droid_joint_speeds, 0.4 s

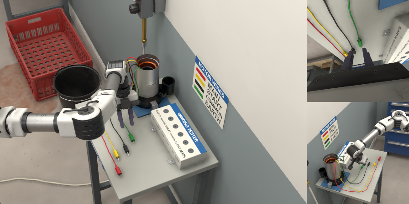R joints 27 102 -104 103 -92 98 -26, 720 90 71, 7 -45 -89, 99 17 -1, 28. Torso joints 616. Camera 549 -1136 1547, 15 66 -74, 98 -19 2

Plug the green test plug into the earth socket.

[-0.01, -0.01, -0.01, -0.01, 0.00, 0.00, -0.01, 0.74, 0.000]
